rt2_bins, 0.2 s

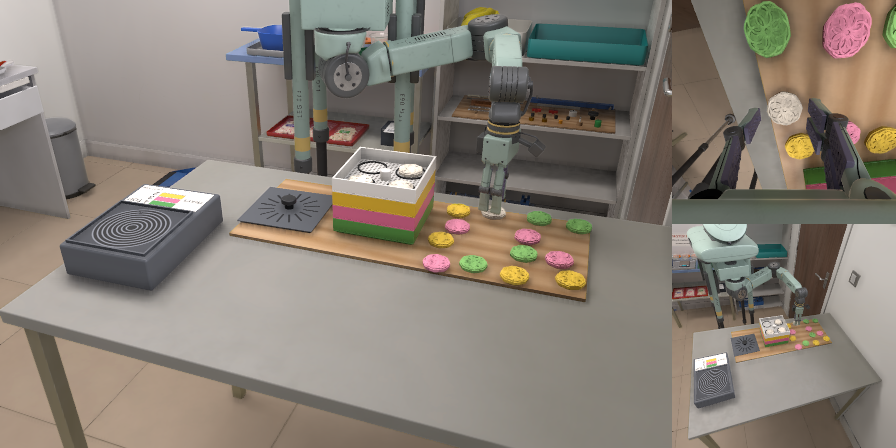R 495 368 49, 0 0 -100, 94 -35 0, 60. Base. Camera 1719 247 656, -86 -16 -49, -17 99 -2

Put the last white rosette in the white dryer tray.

0 128 127 123 128 128 128 128 128 128 128
